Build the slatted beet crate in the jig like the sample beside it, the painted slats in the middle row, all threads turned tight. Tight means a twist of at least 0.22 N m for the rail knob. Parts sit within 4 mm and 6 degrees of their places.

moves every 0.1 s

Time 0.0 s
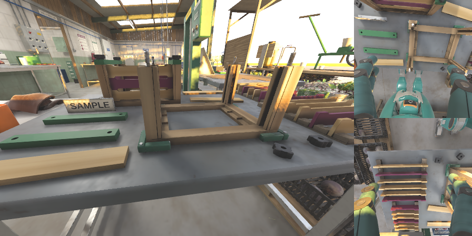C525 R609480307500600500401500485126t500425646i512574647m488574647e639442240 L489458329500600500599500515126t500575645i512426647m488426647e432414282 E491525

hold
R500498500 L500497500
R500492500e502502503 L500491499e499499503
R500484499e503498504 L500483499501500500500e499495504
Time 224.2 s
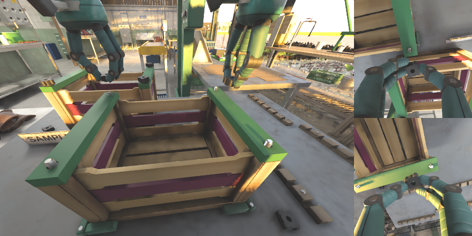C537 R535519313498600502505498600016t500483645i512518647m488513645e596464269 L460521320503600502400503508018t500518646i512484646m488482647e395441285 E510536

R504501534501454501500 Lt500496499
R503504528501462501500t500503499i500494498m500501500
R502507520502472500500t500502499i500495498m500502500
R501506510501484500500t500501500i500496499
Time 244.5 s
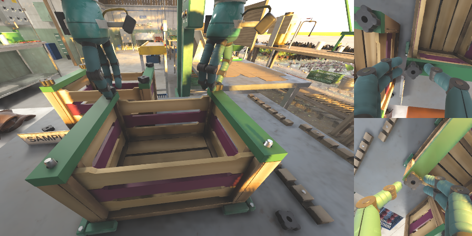C537 R528526324500600500440500420039t500471645i512528646m488527647e583470274 L463527316500600500530500405040t500529646i512472646m488472647e396448287 E510536

R498500497500444500500 L499499503500443500500
R498499498500444500500 L499499503500443500500
R499500497501444500500 L498500503500443500500e500496499
R500500496501443500500 L497501502500444500500
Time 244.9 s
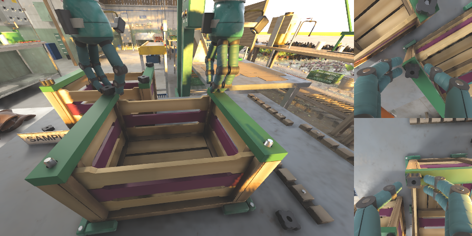C537 R528526322500600500520500402039t500471645i512528646m488527647e584469274 L462527317500600500592500460040t500529646i512472646m488472647e397447287 E510536

R501500497500443500500 L497500501500444500500
R501501497500444500500 L497501500500443500500
R502500498500444500500 L497500501500443500500e498496498
R503500498501444500500 L497500500500443499500
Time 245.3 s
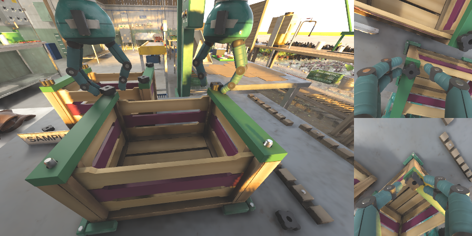C537 R528526321500600500587500451039t500471645i512528646m488527647e585469274 L460527318500600500590500543040t500529646i512472646m488472647e396446287 E510536

R503500498501444500500 L497499499500443500500
R503500498500444500500 L497500497500443500500e499496498
R503500500500444500500 L498500497500443500500
R503500501500444500500 L498500497500443500500
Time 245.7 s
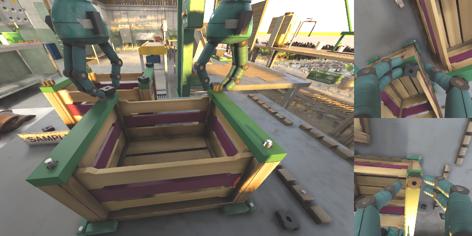C537 R530526321500600500595500532039t500471645i512528646m488527647e586468273 L459527317500600500526500597040t500529646i512472646m488472647e395445286 E510536

R503500501500443500500t500504500i500497500m500496500 L499501497500443500500t500495500i500504500m500504500
R503499501500443500500t500510500i500491500m500495500 L500500497500443500500t500494500i500505500m500505500e500495499
R503500502501448500500t500504500i500496500m500495500 L500500497500447499500t500494500m500505500
R502500501501468500500t500504500i500501500m500495500 L500499499500467499500t500494500i500505500m500499500
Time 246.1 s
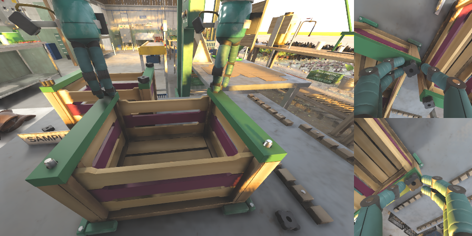C537 R531526321500600500545500590028t500477645i512523646m488523647e587467273 L459527315500600500450500587030t500523646i512477646m488476647e395444285 E510536

R500500500500488500500t500501500i500501500m500498500 L500500499i500505500
Rt500508498i500494499m500495499 L500500500t500498499i500501500m500501500
Rt500502500i500497500m500497500 Lt500493498i500504499m500509499
Ri500496500 Lt500499500i500502500m500504500
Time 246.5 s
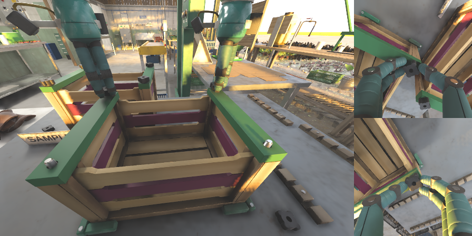C537 R531526321500600500540500592022t500481645i512522646m488519646e587467273 L459527315500600500447500585021t500518645i512481646m488479647e395444285 E510536

R500500500500504500500t500503499m500498499 L500500500500504500500m500505500
R499500499500524500500t500510497i500493498m500493498 L500500501500523500500t500497499i500502500m500502499
R498500498500545500500t500512496i500491497m500491497 L500500503500545501500t500492497i500504498m500505498
R497500499500554500500t500510496m500494498 L500500504500555501500t500495498i500502499m500502499e502501502
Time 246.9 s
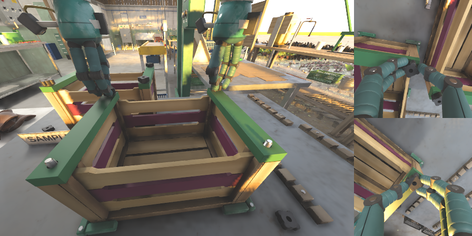C537 R530526321500600500576500565015t500484644i512520646m488512644e587467273 L459527316500600500489500599018t500517645i512484645m488479646e395445285 E510536

R498500499499556500500t500508498 L501500503500557500500t500498499e501500501
R497500500499557500500t500503500i500495499m500501501 L501500503500557500500t500499500i500499501m500503499
R497500500500557500500t500500501i500497500m500503502 L501500503500557500500
R497500501500556500500 L502500502501557500500m500504499e503501502
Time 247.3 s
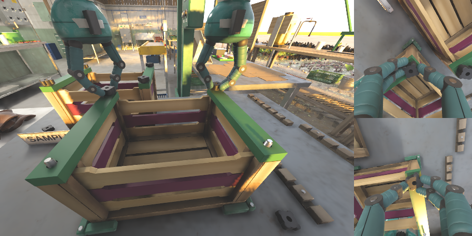C537 R529526321500600500599500486016t500484645i512521647m488513645e586468274 L460527317500600500568500573018t500516645i512483646m488478646e395446286 E510536

R497501501499556500500m500503501 L503500502501557500500t500498500i500501500
R497501502499557500500i500497499 L503500502500557500500
R497501502500557500500t500500499i500498499 L503500501500557500500m500503500
R498501502500556500500m500501500 L503500501501557500500t500499500
